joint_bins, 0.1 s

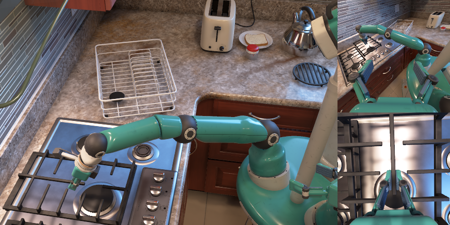R joints 9 58 27 -36 70 -143, 711 -432 1001, 32 -32 -89, -70 -71 0, 8. L joints 2 -17 109 50 87 79, 299 106 1291, 5 -94 -35, -99 0 -15, 96. Torso joints 524. Camera 927 401 2058, -43 -60 -68, -81 59 0

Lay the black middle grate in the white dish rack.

129 119 143 125 123 135 0 128 128 128 128 128 128 255 128
